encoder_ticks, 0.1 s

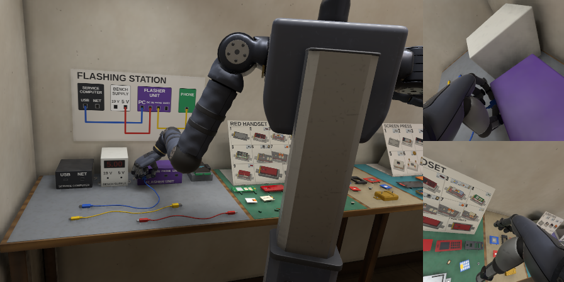R joints 70 44 -76 125 -137 89 -104, 493 -129 1115, 0 0 -100, 100 0 0, 96, tips 15 -12 123, 21 106 124, 4 106 125, -13 107 122, -28 104 102. L joints -9 20 26 90 -14 -91 94, 290 581 834, 3 1 -100, 46 -89 1, 5, tips 20 -32 107, 20 -59 108, 6 -46 63, -10 -43 56, -22 -41 51. Torso joints 851. Base. Camera -783 142 1341, 95 15 -27, 18 -98 8
2849,2552,1182,3472,485,3066,866,96,15,-12,123,21,106,124,4,106,125,-13,107,122,-28,104,102,1942,2278,2340,3075,1884,1013,3118,5,20,-32,107,20,-59,108,6,-46,63,-10,-43,56,-22,-41,51,851,0,0,2048

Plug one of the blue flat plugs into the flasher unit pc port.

2849,2552,1182,3473,485,3067,866,96,15,-12,123,21,106,124,4,106,125,-13,107,122,-28,104,102,1940,2277,2341,3076,1884,1013,3119,7,20,-30,107,20,-60,108,6,-46,63,-10,-43,56,-21,-41,52,851,0,0,2048
